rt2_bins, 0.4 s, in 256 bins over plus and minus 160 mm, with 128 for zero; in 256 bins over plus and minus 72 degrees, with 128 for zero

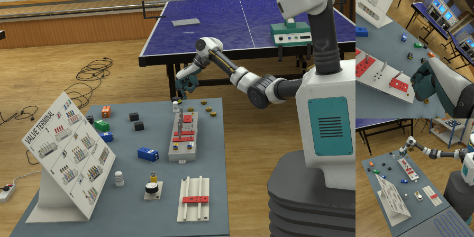R 655 -479 128, 5 3 -100, 96 29 6, 0, tips 21 44 80, 17 48 125, 6 44 75, -10 40 66, -22 39 60. Base. Camera -134 1302 795, 39 -84 -36, -92 -39 -9

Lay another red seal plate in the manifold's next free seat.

0 128 128 128 127 128 132 255 128 128 128 128 128 128 128 128 128 128 128 128 128 128 128 128 128 128
